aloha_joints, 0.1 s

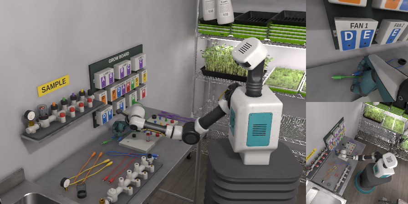R joints 36 14 70 -10 -63 75, 656 -408 32, 46 20 -87, 40 -92 0, 14, tips 17 26 106, 17 67 108, 6 43 74, -10 41 66, -21 39 60. Torso joints 341. Base. Camera 411 1253 975, 1 -92 -40, -100 -1 0
[0.621, 0.252, 1.219, -0.179, -1.093, 1.305, 0.15, 0.017, 0.026, 0.106, 0.017, 0.067, 0.108, 0.006, 0.043, 0.074, -0.010, 0.041, 0.066, -0.021, 0.039, 0.060, 0.341, 0.000, 0.000, 0.000]

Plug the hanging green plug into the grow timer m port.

[0.634, 0.249, 1.155, -0.190, -1.041, 1.319, 0.15, 0.017, 0.027, 0.107, 0.017, 0.067, 0.108, 0.006, 0.043, 0.074, -0.010, 0.041, 0.066, -0.021, 0.039, 0.059, 0.341, 0.000, 0.000, 0.000]
